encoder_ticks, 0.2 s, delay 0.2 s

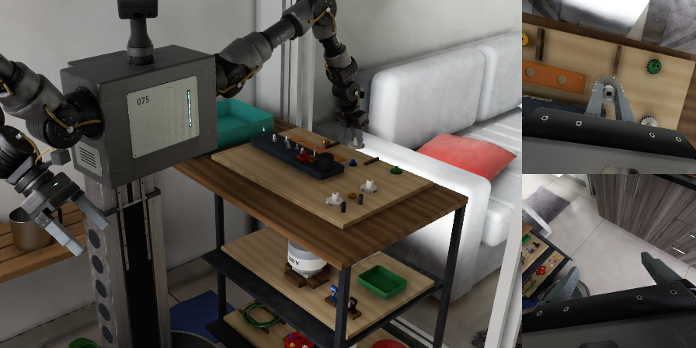R joints 1 145 -38 141 15 4 -84, 408 -393 366, 62 34 -71, 60 -78 15, 110. L joints -13 118 -70 97 -5 0 0, 163 810 130, 5 34 -94, 99 -14 0, 21. Torso joints 773. Base. Camera 1281 -852 943, -62 65 -44, 72 69 0
2059,3695,1620,3648,2221,2089,1087,110,1905,3390,1252,3151,1986,2051,2043,21,773,0,0,2048

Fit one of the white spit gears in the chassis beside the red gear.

2059,3694,1620,3648,2222,2089,1086,110,1985,3456,1029,3330,2106,1949,2054,0,773,0,0,2048
